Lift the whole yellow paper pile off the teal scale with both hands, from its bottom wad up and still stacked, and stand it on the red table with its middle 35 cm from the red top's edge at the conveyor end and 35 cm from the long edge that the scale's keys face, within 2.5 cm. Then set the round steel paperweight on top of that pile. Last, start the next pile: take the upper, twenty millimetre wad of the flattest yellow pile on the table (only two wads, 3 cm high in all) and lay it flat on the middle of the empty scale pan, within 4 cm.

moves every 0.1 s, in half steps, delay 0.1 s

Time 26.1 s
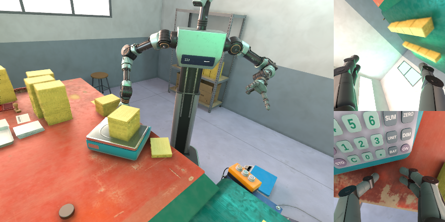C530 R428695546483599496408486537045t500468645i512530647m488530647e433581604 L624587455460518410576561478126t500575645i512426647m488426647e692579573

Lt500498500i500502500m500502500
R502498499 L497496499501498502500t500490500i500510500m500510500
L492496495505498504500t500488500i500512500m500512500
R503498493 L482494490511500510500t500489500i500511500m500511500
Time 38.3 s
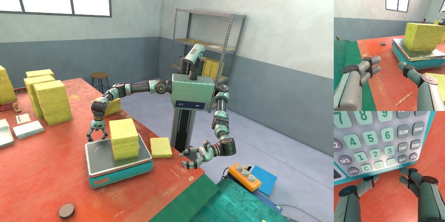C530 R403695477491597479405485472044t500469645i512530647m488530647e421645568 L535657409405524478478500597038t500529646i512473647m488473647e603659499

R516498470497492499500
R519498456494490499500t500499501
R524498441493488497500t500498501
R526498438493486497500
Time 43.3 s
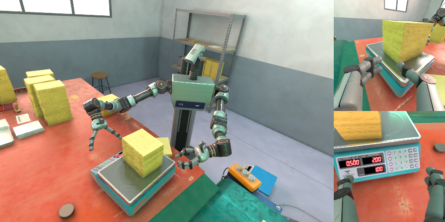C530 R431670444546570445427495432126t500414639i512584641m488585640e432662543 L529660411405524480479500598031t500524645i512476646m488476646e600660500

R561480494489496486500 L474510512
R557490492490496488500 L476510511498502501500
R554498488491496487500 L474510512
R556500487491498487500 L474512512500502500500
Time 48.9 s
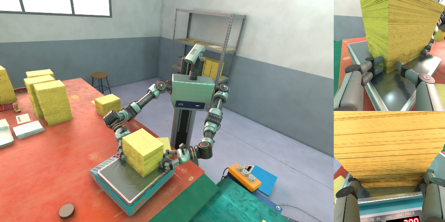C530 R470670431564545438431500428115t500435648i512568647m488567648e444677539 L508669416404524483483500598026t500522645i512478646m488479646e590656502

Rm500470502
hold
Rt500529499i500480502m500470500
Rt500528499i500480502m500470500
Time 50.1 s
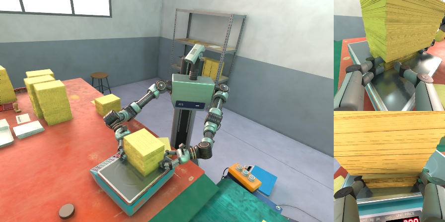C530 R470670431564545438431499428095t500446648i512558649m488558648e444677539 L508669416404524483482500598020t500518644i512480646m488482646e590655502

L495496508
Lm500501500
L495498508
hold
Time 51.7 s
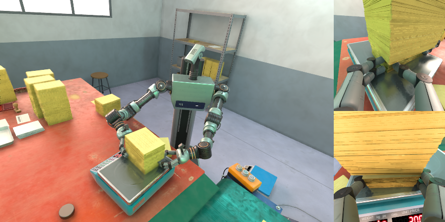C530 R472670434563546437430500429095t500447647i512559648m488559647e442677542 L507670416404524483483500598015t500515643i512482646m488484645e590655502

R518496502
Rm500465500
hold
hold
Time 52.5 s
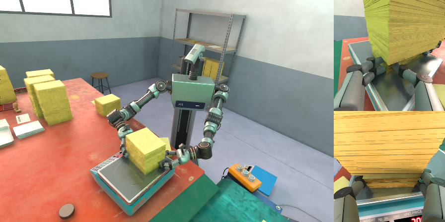C530 R473670434562546437429500430095t500448647i512560647m488560647e442678543 L508670416404524483482500598016t500515643i512481646m488484645e590655502

L494494509
R511492502 L494492509
R511488502 L494488509
R511482502 L494482509
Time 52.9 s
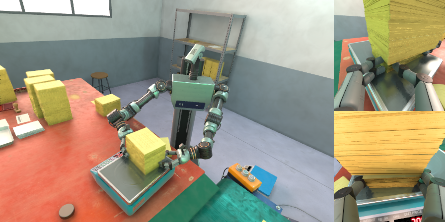C530 R473670434563546437429500430095t500448647i512560647m488559647e442678542 L508669416404524483482500598016t500515643i512481646m488484645e590655502

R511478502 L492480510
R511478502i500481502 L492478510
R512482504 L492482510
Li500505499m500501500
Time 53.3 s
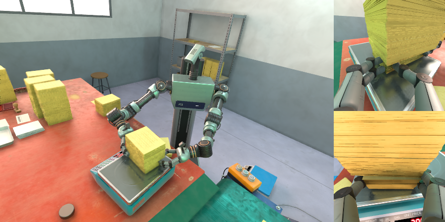C530 R473667434563546438430500429095t500447647i512560647m488558648e442677541 L507667416404524483482500598017t500516643i512480647m488483645e590655502

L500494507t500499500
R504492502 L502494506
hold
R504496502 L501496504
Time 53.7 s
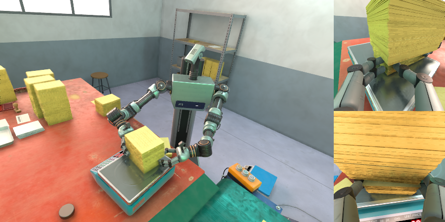C530 R474666434564546438430500428095t500447647i512560648m488558648e442677541 L507666417404524483483500599016t500516644i512482646m488484645e590655502

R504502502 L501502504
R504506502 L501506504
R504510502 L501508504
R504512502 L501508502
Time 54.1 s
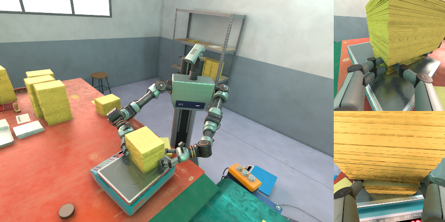C530 R474667434564545437430499428095t500447647i512560648m488558648e442677541 L507667417404524483483500599016t500516644i512482646m488484645e590654502

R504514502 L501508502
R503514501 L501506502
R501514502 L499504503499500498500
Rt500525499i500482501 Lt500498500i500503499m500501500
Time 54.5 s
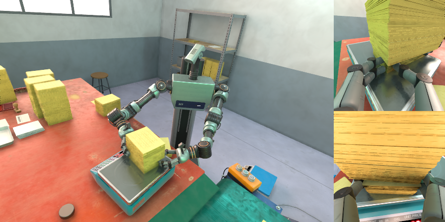C530 R474667434563545437430497428095t500447647i512560647m488558648e442677542 L507669417404524483483500599015t500516644i512482646m488484645e590654502

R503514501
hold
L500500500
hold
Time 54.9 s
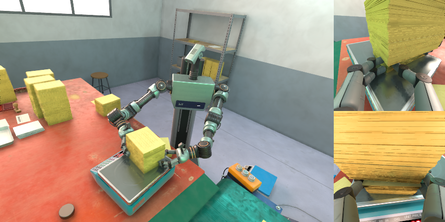C530 R474667434563545437430497428095t500447647i512560647m488558648e442678542 L507669417404524484483500599015t500516644i512482646m488485645e590654502

hold
hold
Rt500513501i500491502m500482502
Rt500501500i500500501m500500501
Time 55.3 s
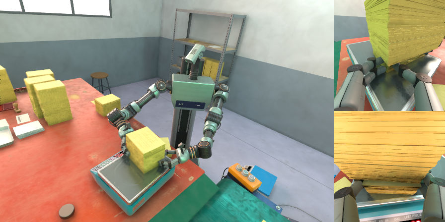C530 R474667434563545437430497428095t500447647i512560647m488558648e442678542 L507669417404524484483501599015t500516644i512482646m488485645e590654501

Rt500499500i500501500m500501500
Rt500498500i500502500m500501500
Rt500497500i500502500m500501500 Lt500498499i500503499m500501500
R502498503502498499500t500489500i500506500m500505500
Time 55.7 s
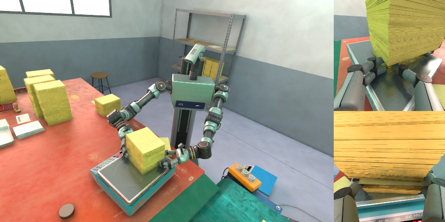C530 R474669434564546438431500428104t500443647i512565647m488564647e443678542 L507669417404524484483500599014t500516644i512483646m488485645e590654501

Rt500485500i500510500m500510500 Lt500498500
R504498502t500485498i500510499m500510499
Ri500507499m500507499
Rt500497499 Lt500498500i500504500m500501500
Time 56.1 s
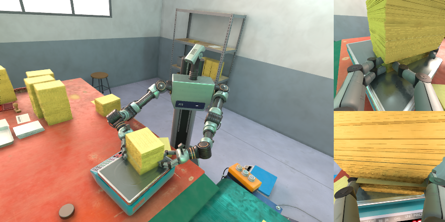C530 R474670434564546439431500428126t500427646i512578645m488578645e443678541 L507670416404525484483500599013t500515644i512483646m488486645e590654501

hold
Rt500501500i500497501m500497502 Li500504499
Ri500493502m500493503 Lt500498500i500505499m500502500
Rt500505502i500490503m500489504
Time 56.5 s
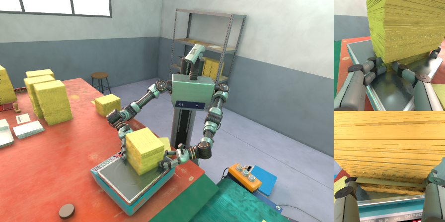C530 R474669434564546439431500428126t500426645i512580645m488581644e443678541 L507670416404525484483500599013t500514644i512483647m488485646e590654501

Rt500508503i500489504m500486505
R504498502500500500500t500519505i500484505m500481506 Lt500497499i500506498m500503499
R503500501500502500500t500531505i500476506m500473507
R500500500t500535504i500472506m500471507
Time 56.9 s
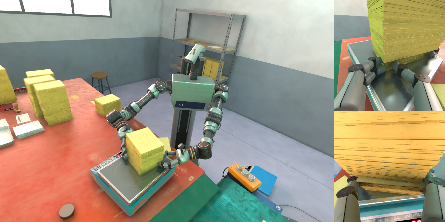C530 R473669434564546438431500428122t500433648i512571647m488572647e443678541 L507670416405525483483500599013t500514644i512482647m488485646e590654501

R499500498500504500500t500532503i500472505m500473505
R498500497t500529502i500473504m500475504
R499500498500504500500
R499500498 Lt500505502i500502500m500499501
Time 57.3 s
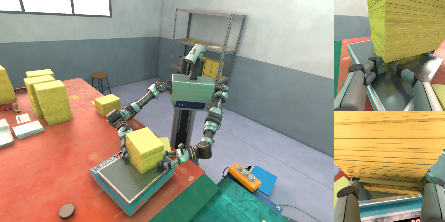C530 R473669434563546437430500429102t500443649i512563650m488563649e443678542 L507669416405525483483500599009t500511644i512483647m488486646e590654501

Li500503500
hold
Lm500499501
R500500500500502500500i500477503m500480503 Li500505499
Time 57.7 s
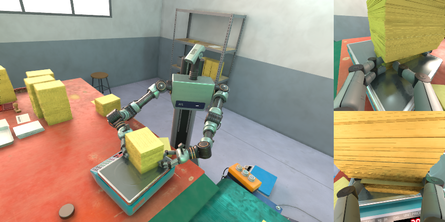C530 R473669434563546437429500429099t500446649i512562650m488562649e443678542 L507669416404524483483500599015t500516645i512483647m488485647e590654501

hold
Lm500501500
Li500506498
hold
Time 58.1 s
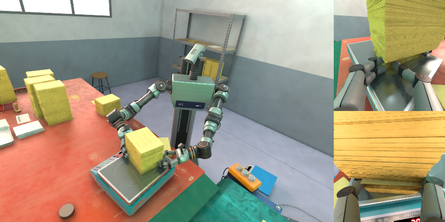C530 R473669434563546437429500430098t500447649i512562650m488562650e442678542 L507669416404524483483500599015t500516645i512483647m488485647e590654501

hold
R500500500500498500500 Li500506498
R501498502500496500500 L502498506
R503498501500492500500 Li500506498
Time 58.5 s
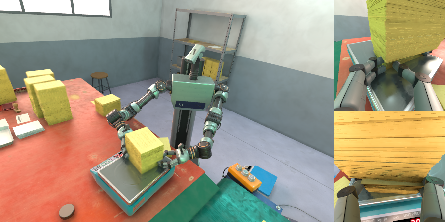C530 R473669434564546438430501429098t500447649i512562650m488562650e443678542 L507669416404524483483500599014t500516645i512485647m488485647e590654501

R507498500498490501500
R512498497498492501500
R514498496500494500500
R514498496 Li500503500
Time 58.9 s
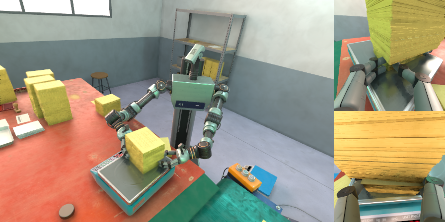C530 R473669433567546441434500425098t500447649i512562650m488562650e444677539 L507669416405524483483500598013t500516645i512487646m488485647e590654502

R512498497 Li500503500
R511494498 L495494508i500503500
R511492498 L495490508
R509486499 L497486509
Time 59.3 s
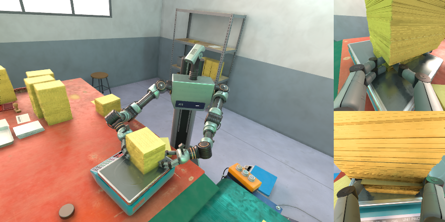C530 R474669433567546442434501425098t500447649i512562650m488562650e445678538 L507669416405524483482500598014t500516645i512485647m488485647e590654501

R510480501 L498482511
R508478502 L496480512
R508480502 L495480510
L495486510
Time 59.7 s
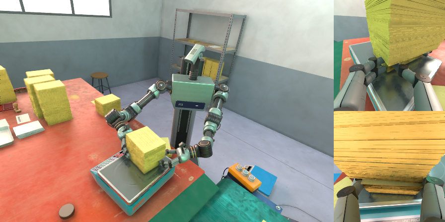C530 R474667433567546442434501425098t500447649i512562650m488562650e445677537 L508667416405525483482500598014t500516645i512484647m488485647e590655502

Li500506499
hold
Li500506498
R508490502
R508482502e508494490 L497484509i500507498e497486499
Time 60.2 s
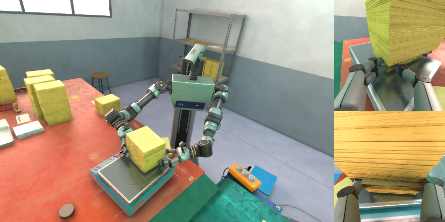C530 R474666433567546442434501425098t500447649i512562650m488562650e445677537 L507666416405525483482500598014t500516645i512484647m488485647e590654502

R508468502e508478490 L497470509e497472499
R508452502e508464490 L498452511t500499500e497458499
R508442502e508456487 L496442512e497450499
R508442502e508456487 L495444510i500508498e497448499
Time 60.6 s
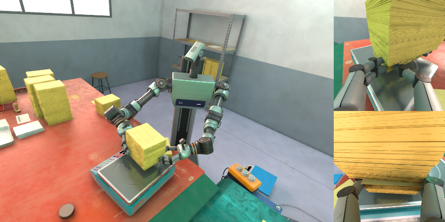C530 R474660433567546442434501425098t500447649i512562650m488562650e445672537 L507660416405525483482500598014t500516645i512484647m488485647e590651502

R508450502e508460490 L497452509e499450498
R507454500e508462490 L497454509e499452498
R507456500e508462490 L497456509e499452498
R508456502e509462492 L497456509e499452498
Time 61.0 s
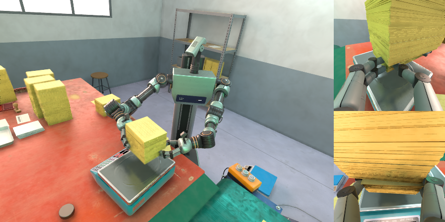C530 R474650433567546442434501425098t500447649i512562650m488562650e445663536 L507650416405525483482500598014t500516646i512484647m488485647e590642502

R508460502e508464495 L497460509i500509498e499452498
R508474502e509472496 L497474509i500509497e499460498
L497488509
Li500509497
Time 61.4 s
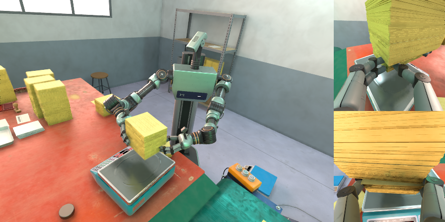C530 R474645433567546442434501425098t500447649i512562650m488562650e445655537 L507645416405525483482500598014t500516646i512484647m488485647e590634502

Ri500476503m500481503 Li500510497
hold
hold
R514490503 L502492513
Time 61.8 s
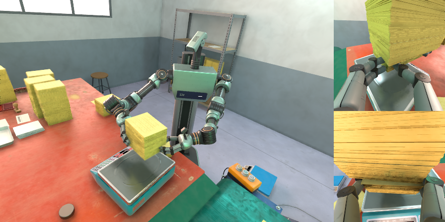C530 R474645433567546442434501425097t500448649i512562650m488562650e445655537 L507645416405525483482500598014t500516646i512484647m488485647e590633502

R519492504 L506494513
R529492505 L516494513
R537492505 L526494514i500511496
R548494507 L534496516
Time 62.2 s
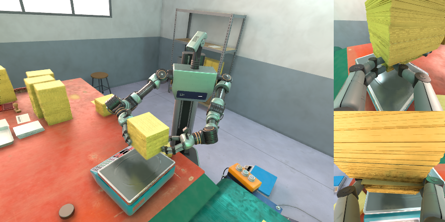C530 R477645433567546442434501425097t500448649i512562650m488562650e445656537 L510645417405525483482500598014t500516646i512484647m488485647e590637502

R554498510 L541498516t500498499
R563500512 L550500518499502498500
R567502511 L554504517
R573506512 L557506518499504498500
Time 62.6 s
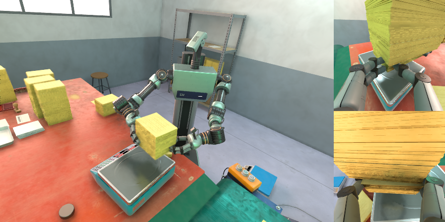C530 R487646435567546442434501425097t500448649i512562650m488562650e448660537 L521646418405526483482500598014t500516645i512484647m488485647e594645505

R575508513498500501500 L561508517
R575508513 L561508517500504500500i500512496
R575508513 L562510519t500498500
R574510514 L560510518499504498500
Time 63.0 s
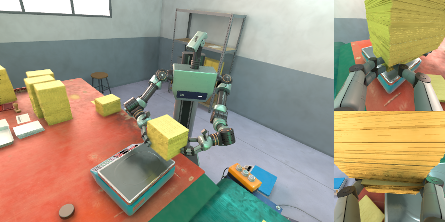C530 R501649438566546441434500425097t500448649i512562650m488562650e456667537 L535649421405527484483500599014t500516645i512485647m488485647e601653507

R574512514499500498500 L560514518501504497500
R573514512 L557516518
R570518512 L556520516499502498500
R570522512 L556524516
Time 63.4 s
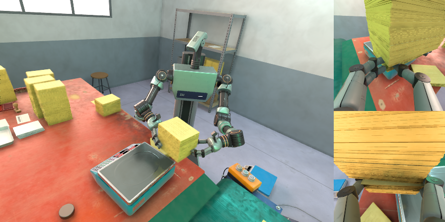C530 R515653440566546441433501426097t500448649i512562650m488562650e468675537 L548653423405528484484500599014t500516646i512484647m488485647e608658509

R570524512 L556526516499502498500
R570524512498500501500 L556526516i500513496
R568524513m500482502 L553526516499504498500
R561526510 L548528514
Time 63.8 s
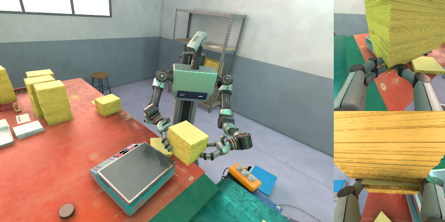C530 R528660443566546440432500426097t500448650i512562650m488562650e485682540 L561660425406530485484500599014t500516646i512484647m488485647e617663511

R553530508 L539532513t500498499
R543536508 L529540512499502498500
R535540506 L521542510
R529546505 L514546510501502497500
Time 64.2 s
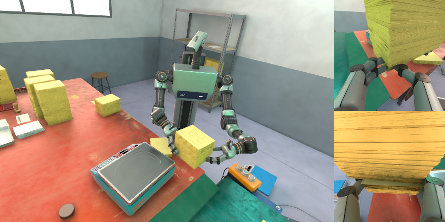C530 R537668445565546440432500426097t500448650i512563650m488562649e499686545 L571668427406531485485500599014t500516646i512485647m488485647e623665514

R524546504 L507546507
R516548502 L502550506
R510548501 L497550507
R508548502 L494550506499502498500
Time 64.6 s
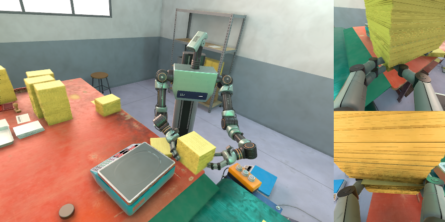C530 R541679445565546440432500427097t500448650i512563650m488563649e505688551 L574679427406532486485500599014t500516646i512485647m488485647e625667515

R507546500 L493550504
R506544498 L492546505t500497499
R506536498 L492538505
R506528501 L492530505
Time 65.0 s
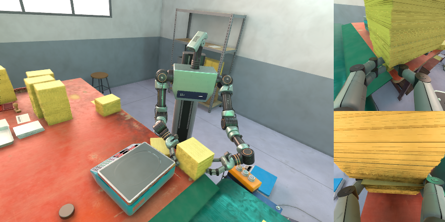C530 R541690445565546440432500426097t500448650i512563650m488563649e505689555 L574690427406532486485500599014t500516646i512485647m488485647e625667516

R504520499 L491522504
R504512499 L491514504
R506508498 L491510504t500496499
R506504498 L492506505
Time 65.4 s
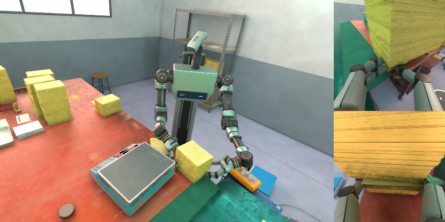C530 R541695445565546440432500427097t500449650i512563650m488563649e505690557 L574695427406532486485500599014t500517646i512486647m488485647e625667515

R506500498 L492502505
hold
R506498498500498500500
hold
hold
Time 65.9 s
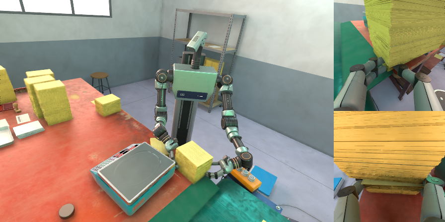C530 R541696445565546440432501427097t500449650i512563650m488563649e505690557 L574696427406532486485501599013t500516646i512485647m488485647e625667515

Rt500509501i500487502m500491502 L493500504
Rt500499500i500500501m500500501 L496500505
Rt500499500i500501500m500501500 L503500505
R504498499t500498500i500502500m500502500 L509500506
Rt500498501i500502500m500502500 L513498506
Rt500489500i500508496m500508497 L516498506i500508496
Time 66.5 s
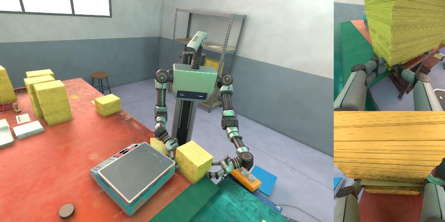C530 R541696445566546440432500426106t500444649i512568649m488568648e505690557 L575696428406532486485500599010t500514645i512489646m488485647e625667515

Rt500480496i500514493m500514494 L519496507
Rt500479493i500516491m500515493 Lt500502500i500502498
Rt500483492i500510495m500510495 L506496501t500503501i500499500
Rt500494497i500501500m500501500 Li500496502
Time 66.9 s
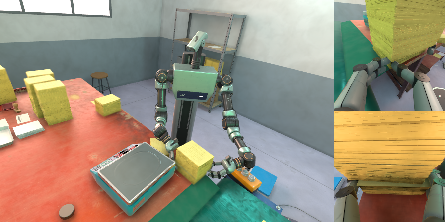C530 R542696445566546440433500426126t500423645i512582642m488582643e505690557 L578696428406532486486500599007t500514645i512495643m488485647e627667516

Ri500495503m500495502 Li500495502
Rt500502501 Lt500501500i500493502m500499499
Ri500496502m500495502 L502498503t500509500i500486502m500492500
Ri500496502m500496502 L504498502t500511500i500487502
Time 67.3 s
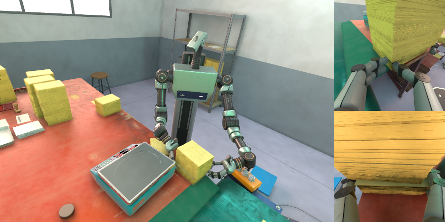C530 R541696445566546440433500426126t500420643i512580643m488580643e505690557 L578696428406532486486501599012t500516645i512489645m488485647e627667515

R501496504i500499501m500500501 L509496503m500493500
R497494507t500504501i500496501m500497501 L515490505t500503500
R490490511t500509504i500493503m500493503 L523482506t500499500
R485484517t500509503 L529472508
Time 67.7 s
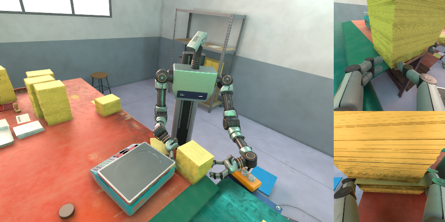C530 R541695446566546440433500426126t500423644i512577645m488578644e505690557 L581695429406532486486500599031t500526646i512478647m488477647e628667516

R478480521t500507503i500494503m500493503 L532462508
R475476524t500496499i500502500m500500501 L532456508
R475476524t500491496i500506497m500505498 L529456508
R478480521i500506497 L526458507
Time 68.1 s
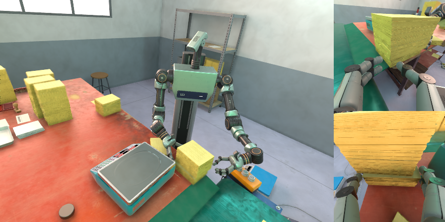C530 R536691450566546440433500426126t500427646i512573647m488574647e500691560 L588687430406533486486501599030t500524646i512477647m488477647e633667517

R484486515 L520466506
R489490509 L515476505
R494494506 L507486503
R498496504
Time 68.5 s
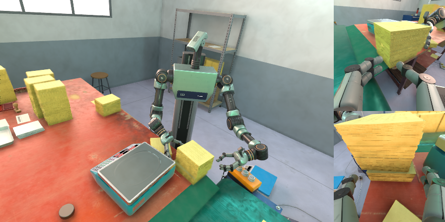C530 R533689453566546440433500426126t500421643i512578644m488578644e495691562 L592681431406533486486501599030t500524646i512477647m488477647e636667518

hold
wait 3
R498498501 L498500501
R497498499 L497500499
hold
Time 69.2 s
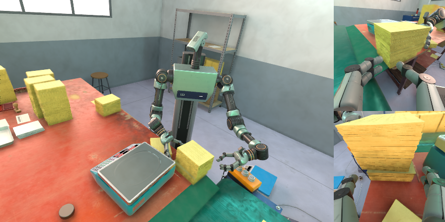C530 R533688453566546440433500426126t500421643i512578644m488578644e494691562 L592681430406532486486501599030t500524646i512477647m488477647e637667517

hold
hold
R496486505t500508502i500496502m500495502 L501490504
R490470507499500503500t500518503i500489503m500488503 L504482507500498500500
